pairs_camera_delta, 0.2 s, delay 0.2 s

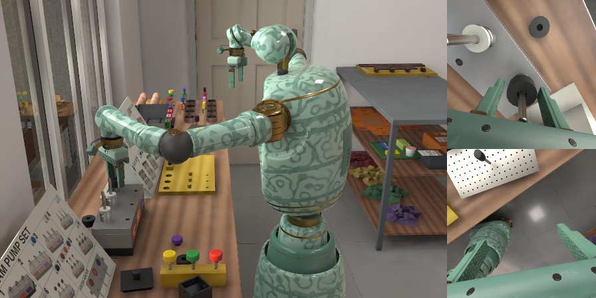R 58 -298 2219, 0 93 38, 32 -36 88, 110. L -347 101 1604, 0 93 38, -66 -28 70, 54. Base. Camera 807, 0 -93 -37

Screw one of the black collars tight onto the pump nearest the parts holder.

R: position x=+0 y=+0 z=+0 | L: position x=+0 y=+1 z=+1 rotation rx=-0.3 ry=-47.5 rz=-19.3 | base forward=+0 left=+0 turn_left=+0.0
